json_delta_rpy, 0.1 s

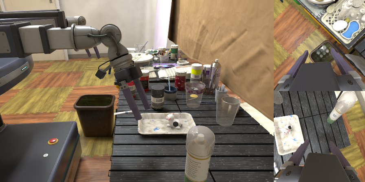R 630 -236 576, 35 -27 -90, -40 -91 12, 73. L 369 550 565, 22 26 -94, 77 -64 0, 80. Camera 591 -752 871, 4 91 -41, 100 -6 -2

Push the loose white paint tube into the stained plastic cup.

{"right": {"position": {"x": -8.4, "y": 22.0, "z": 3.6}, "rotation": {"roll": -1.1, "pitch": -1.1, "yaw": -0.1}, "grip": 0.82}}
